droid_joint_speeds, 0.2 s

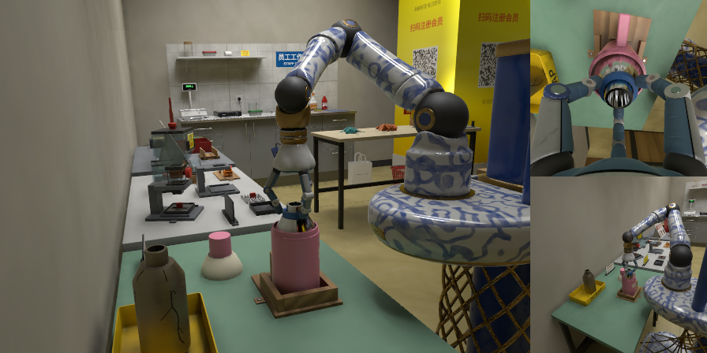R joints 72 53 84 132 -64 63 -110, 389 -40 212, 0 0 -100, -95 32 0, 53, tips 0 -35 146, 30 17 146, -30 17 146. Torso joints 581. Base. Camera 630 756 475, -21 -95 -22, -97 22 -4

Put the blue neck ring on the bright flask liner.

[0.00, 0.00, -0.01, 0.00, -0.01, -0.01, 0.00, 0.59, 0.000, -0.038, 0.008, 0.046, 0.028, 0.011, -0.044, 0.025, 0.009, 0.000, 0.000, 0.000, 0.00]
